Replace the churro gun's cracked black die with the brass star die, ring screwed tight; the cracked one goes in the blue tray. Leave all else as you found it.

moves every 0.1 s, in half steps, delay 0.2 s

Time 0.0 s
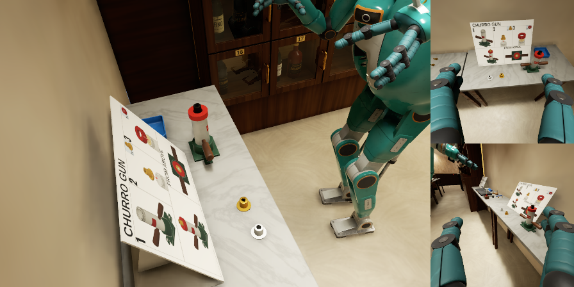C543 R539604509481507402402493519126t500425646i512574647m488574647e602655574 L559582388415550484485505599126t500575645i512426647m488426647e652602360

hold
R498510501e501504515 L497510499e523480497
R497530499500500496500e502514538 L488506502500502504500e565428495
R498548501e499528553 L479564500501500488500e555430498
R501552502499500498500e496536556 L475620500502500474500e507484501
R500554500e495538555 L470638495502500474500e479528500
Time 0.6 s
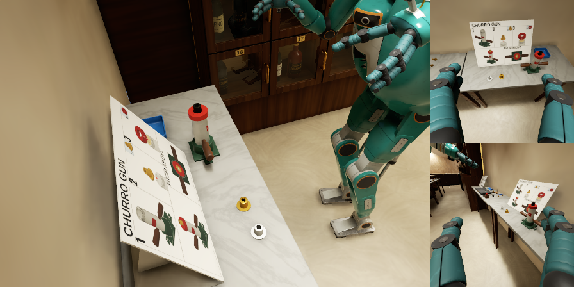C543 R539611509481508402402495519126t500425646i512574647m488574647e602658581 L557589388417553485485505599126t500575645i512426647m488426647e661591360

R501542497e490536544 L478614496500500479500e474538498
R502534499e485534535 L487594498500500484500e478540498
R503530501499500503500e485532535 L491584500501500488500e481542499
R503530501e485530535 L493580499501500488500e484542500
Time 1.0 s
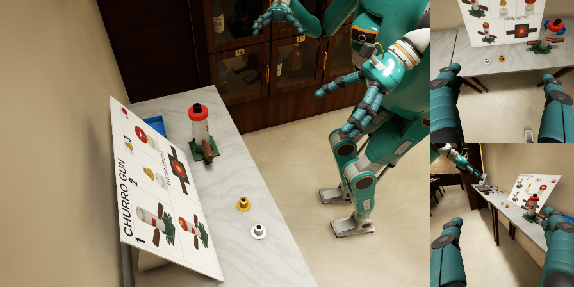C543 R538622508481508402402496519126t500425646i512574647m488574647e601667592 L552616387427567485486507599126t500575645i512426647m488426647e657598359

R500526500499500503500e481526537 L495570498502500490500e486540499
R500518500e476518540 L497552499501500493500e488538499
R503504501499500503500e484500534 L498524501e493522499
Re496492518
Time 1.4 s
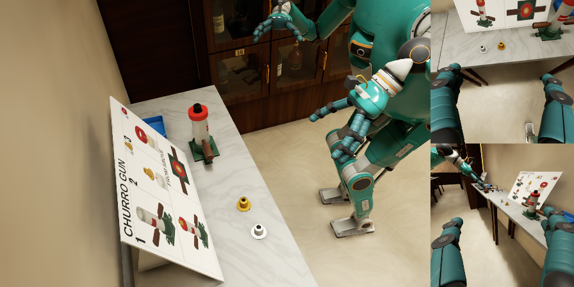C543 R539627509481508402402494519126t500425646i512574647m488574647e598671598 L551631387432572486487507599126t500575645i512426647m488426647e654605359

hold
hold
hold
R500502500
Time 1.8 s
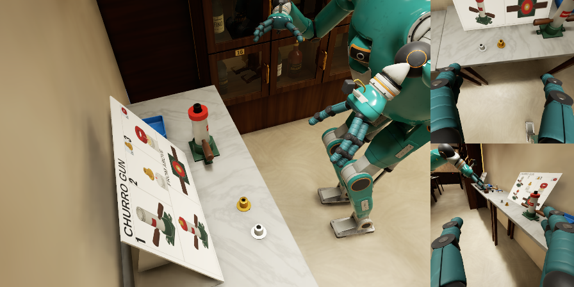C543 R539627509481507402402493519126t500425646i512574647m488574647e596671603 L551632387432572486487507599126t500575645i512426647m488426647e653608359

B504503505
B513510514
L498502496 B522518525
B530525534
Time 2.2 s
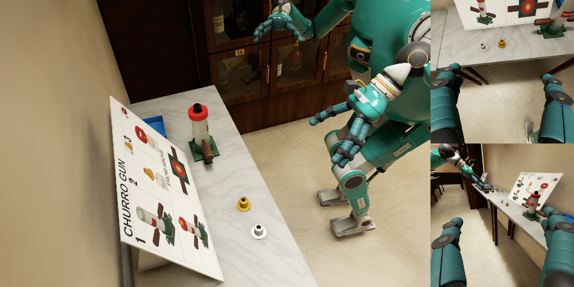C543 R537627506482507402402493517126t500425646i512574647m488574647e592671600 L551631384433572484485508599126t500575645i512426647m488426647e654608357

B535530542
B539532546
B540534548
B539533546
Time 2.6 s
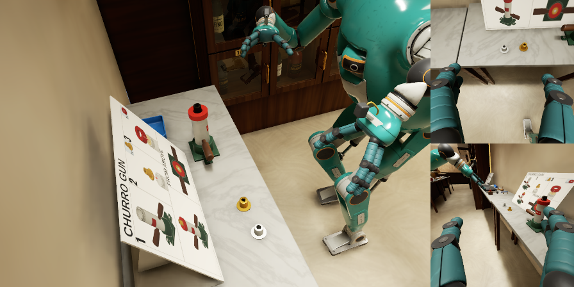C543 R523627478494507400400493505126t500425646i512574647m488574647e566671579 L552632359435572476473507596126t500575645i512426647m488426647e657608346

B536530542
B530525536
B523519528
B515512518
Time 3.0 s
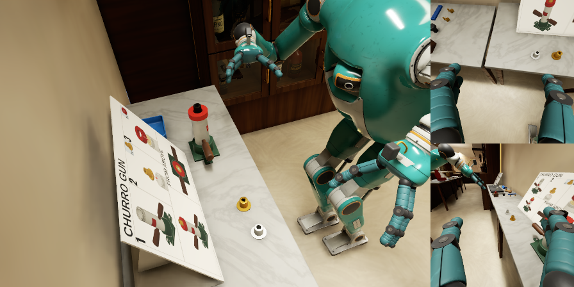C543 R513627451506507400400493493126t500425646i512574647m488574647e546671559 L555632336438572469462507592126t500575645i512426647m488426647e661608337

hold
hold
hold
hold
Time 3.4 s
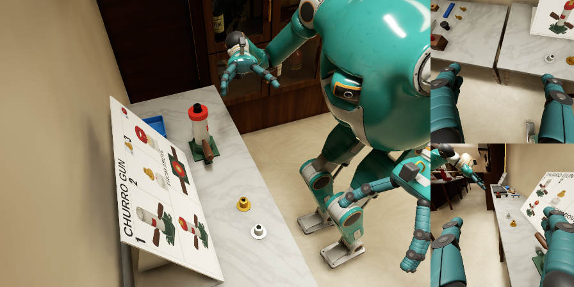C543 R510627441511507401401493489126t500425646i512574647m488574647e536671547 L558632328440572466458507590126t500575645i512426647m488426647e664608332

hold
hold
hold
hold
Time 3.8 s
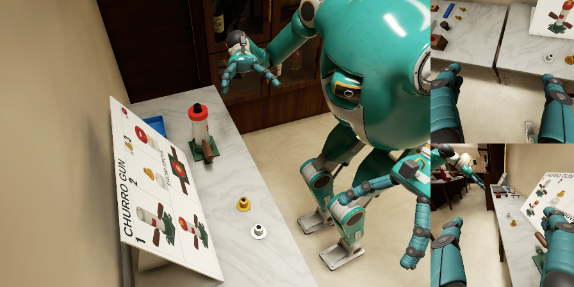C543 R510627441511507401401493489126t500425646i512574647m488574647e537671548 L558632328440572466458507590126t500575645i512426647m488426647e664608332

R492492498508502494500t500508500i500492500m500492500
R484484495520504487500t500512500i500488500m500488500
R471472488539506475500t500511500i500489500m500489500
R458464484555510464500t500509499i500490499m500490499
R448464483563518462500t500507500i500489500m500489500
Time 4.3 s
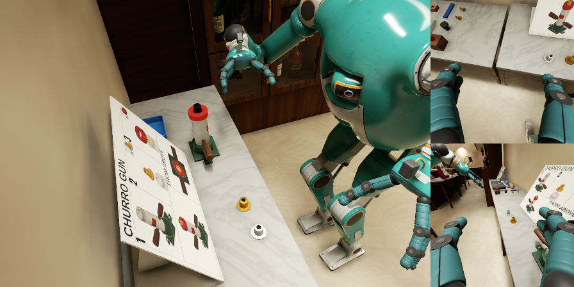C543 R507624440510522403401506491110t500436646i512563647m488563647e524661548 L558632328440572466458507590126t500575645i512426647m488426647e664608332

R445468482568526461500t500506500i500489500m500489500e383362442
R445474482569532463500t500506500i500488500m500488500e403368420
R443480478570538465500t500507500i500489500m500489500e422368410
R440490478574546469500t500507500i500496500m500496500e442372395
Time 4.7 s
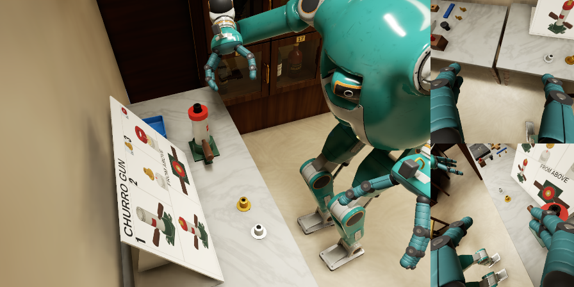C543 R495618436507564423407532519089t500444646i512550647m488550647e498631536 L558632328440572466458507590126t500575645i512426647m488426647e664608332

R438504474577552475500t500508500i500495500m500495500
R440516473576556482500t500508500i500496500m500496500e479398380
R446526475570552490500t500499500i500499500m500499500e494396399
R456526481555544498500t500509499i500490499m500490499e504406418
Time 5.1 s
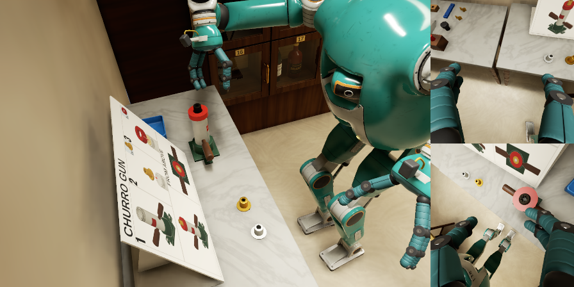C543 R481619432503595469432524569073t500453646i512543647m488543647e488606512 L558632328440572466458507590126t500575645i512426647m488426647e664608332

R469520489538530503500t500503500i500499500m500499500e508438443
R483512493522518502500e508464464
Rt500501500e504482486
hold
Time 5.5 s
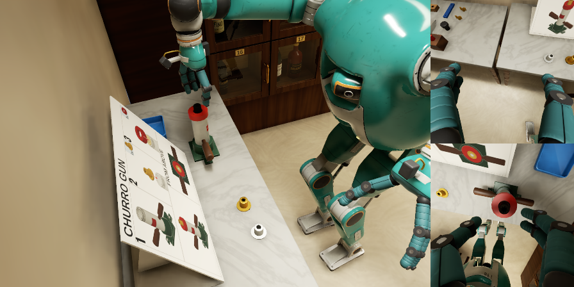C543 R474623430500600500452501588065t500457646i512539647m488539647e490591499 L558632328440572466458507590126t500575645i512426647m488426647e664608332

R500502500
hold
R499504498t500501500i500499500m500499500
R499514498t500506499i500495499m500495499
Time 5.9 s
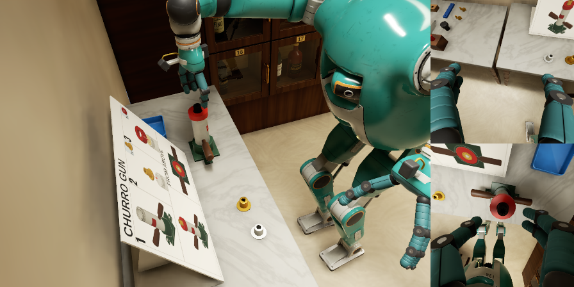C543 R474624430500600500452500588066t500458645i512541647m488541647e490590498 L558632328440572466458507590126t500575645i512426647m488426647e664608332

R497528499t500502500i500499500m500499500e499500507
R497542499i500499500m500499500e498500510
R497546499
R498546501
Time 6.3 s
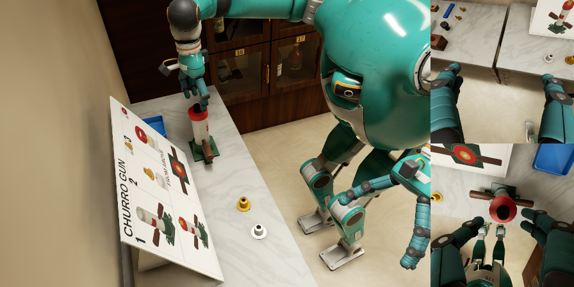C543 R473628429500600500452500588060t500461645i512538646m488538646e490591499 L558632328440572466458507590126t500575645i512426647m488426647e664608332

R498534501t500507500i500493500m500493500
R498524501t500502500i500498500m500498500
R500514500t500513498i500491499m500491499
Rt500505500i500495500m500495500
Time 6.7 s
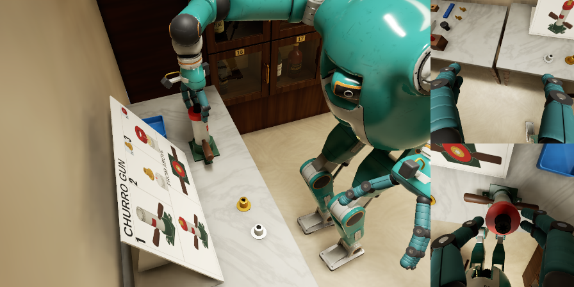C543 R473637430500600500452500588055t500464646i512535647m488535647e489595501 L558632328440572466458507590126t500575645i512426647m488426647e664608332

R500502500500492500500t500499500i500495500m500495500
R500500500500472500500t500510498i500492499m500492499
R500500500500448500500t500524493i500482496m500483496
R501500497500422500500t500536486i500474492m500474492
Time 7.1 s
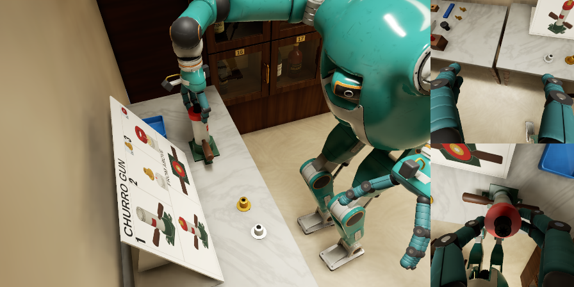C543 R473638430500600500448500585051t500465645i512533647m488533647e489595501 L558632328440572466458507590126t500575645i512426647m488426647e664608332

R499500498499404498500
R500500500499398498500t500534487i500473492m500473492e500498500
R499500498499398498500t500532488i500474493m500474493
R499500498499398498500i500475493m500475493
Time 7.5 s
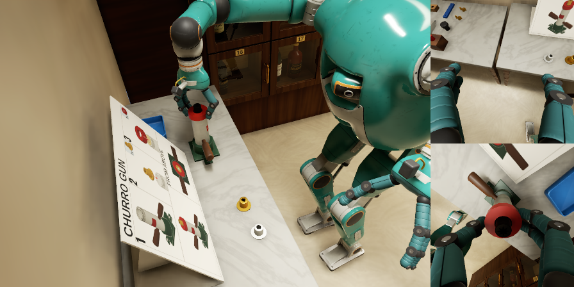C543 R473638430500600500408500539047t500468645i512532646m488532646e489596501 L558632328440572466458507590126t500575645i512426647m488426647e664608332

R499500498499398498500
R499500498499396498500t500531489
R499500498499396498500i500476493m500476493e500498500
R498500496499398498500
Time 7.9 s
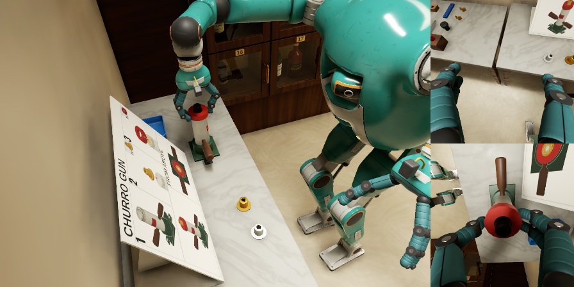C543 R473638430500600500407500463047t500468645i512532646m488532646e489597501 L558632328440572466458507590126t500575645i512426647m488426647e664608332

R500500496501398497500
R500500496501396497500
R501500497499396498500
R501498497499398498500e500496496
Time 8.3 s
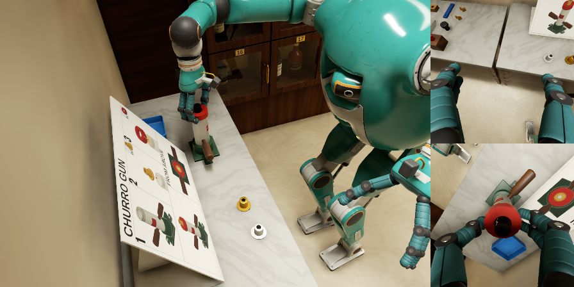C543 R473638430500600500460500408047t500467645i512532646m488532646e489597501 L558632328440572466458507590126t500575645i512426647m488426647e664608332

R501498497500398500500
R503500496500398500500
R503500496501398497500
R503498496501396497500
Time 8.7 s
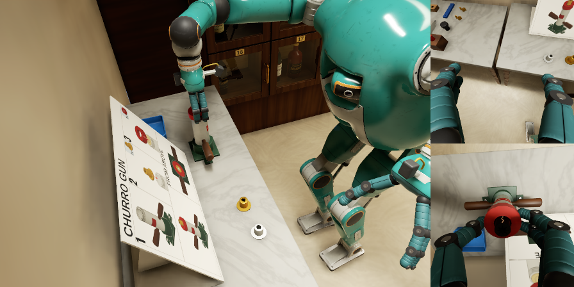C543 R473638430500600500544500410047t500467645i512532646m488532646e489597501 L558632328440572466458507590126t500575645i512426647m488426647e664608332

R503498496500396500500e501496497
R503500496500398500500
R504500498499398498500
R504498498499398498500
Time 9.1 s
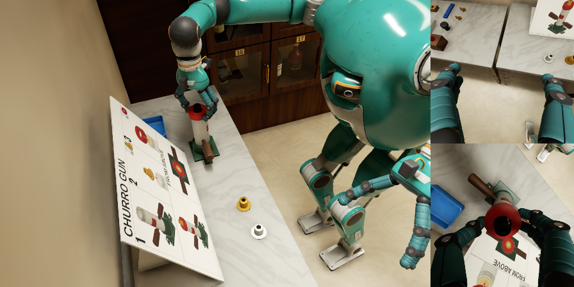C543 R473638430500600501595500468047t500467645i512532646m488532646e489597500 L558632328440572466458507590126t500575645i512426647m488426647e664608332

R504498498500396500500
R504500498500396500500e500496500
R504500498500404500500
R502498499502426499500
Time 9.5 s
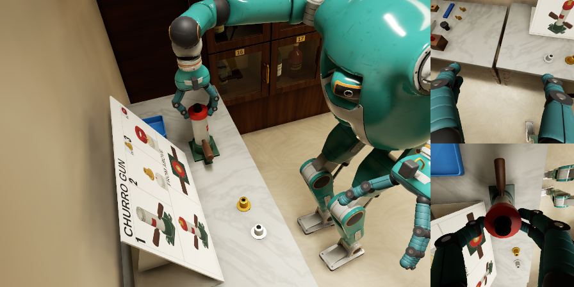C543 R473638430500600500594500535047t500467645i512532646m488532646e489598500 L558632328440572466458507590126t500575645i512426647m488426647e664608332

R502500499501450497500
R502500499499476498500
hold
hold
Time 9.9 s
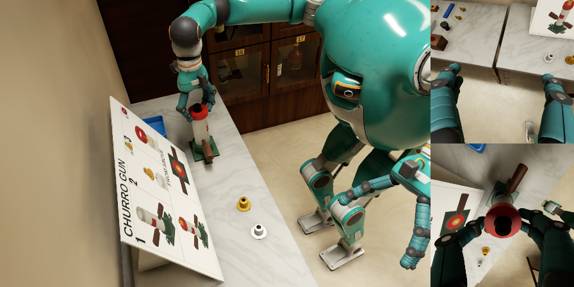C543 R473638429500600500566499575047t500467645i512532646m488532646e489598500 L558632328440572466458507590126t500575645i512426647m488426647e664608332

R502500499500504500500t500519495i500485497m500486497
R503500501501510502500t500503500i500497500m500497500
R503500501501526502500t500499500i500501500m500501500e501478502
R502500499500548500500t500498500i500503500m500502500
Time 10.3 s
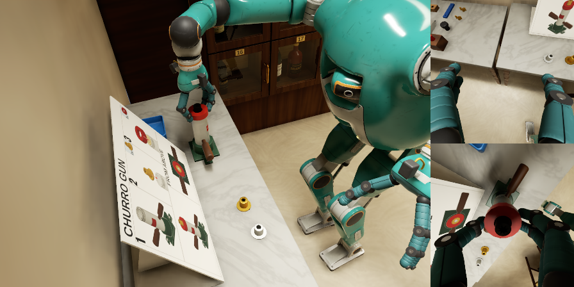C543 R473638430500600500568500573049t500466645i512532646m488532646e489598500 L558632328440572466458507590126t500575645i512426647m488426647e664608332

R502500499500576500500t500498500i500504500m500504500e501488502
R500500500500598500500t500498500
R499498503500608500500
R499500503500608500500e500496500
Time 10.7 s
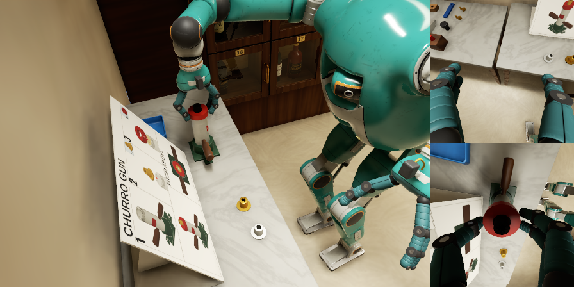C543 R473638429500600500593500538055t500463645i512535646m488535646e489595500 L558632328440572466458507590126t500575645i512426647m488426647e664608332

R500500500500608500500
R500500500501608502500
R500500500501608502500e501492502
R500500500500608500500
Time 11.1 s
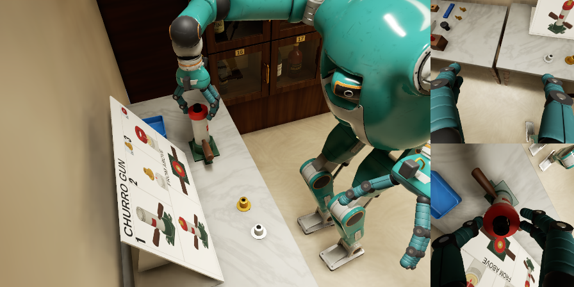C543 R473637429500600500591500458057t500462645i512536646m488536646e489594501 L558632328440572466458507590126t500575645i512426647m488426647e664608332

R500498500500608500500
R500500500500608500500m500501500
R500500500501608502500i500501500e502490504
R500500500501608502500
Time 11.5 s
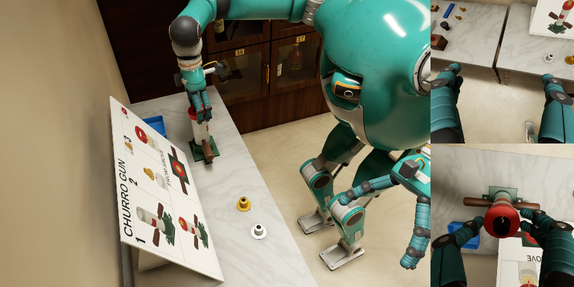C543 R473637429501600500520500402057t500462645i512536646m488536646e489593501 L558632328440572466458507590126t500575645i512426647m488426647e664608332

R500498500499608503500
R500502500500610500500t500499500
R500500500500610500500e501492502
R500500500500608500500
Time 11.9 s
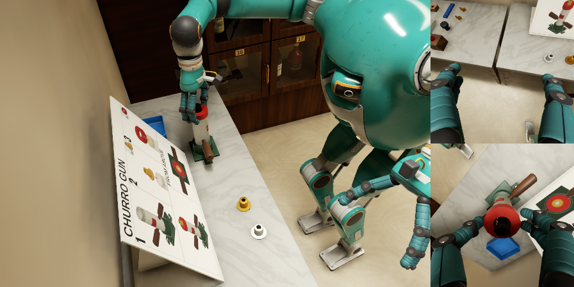C543 R473637429500600500442500419058t500462645i512537646m488537646e489592501 L558632328440572466458507590126t500575645i512426647m488426647e664608332

R500498500499608503500
R500500500499608503500e501490502
R500500500500608500500
R500498500500608500500
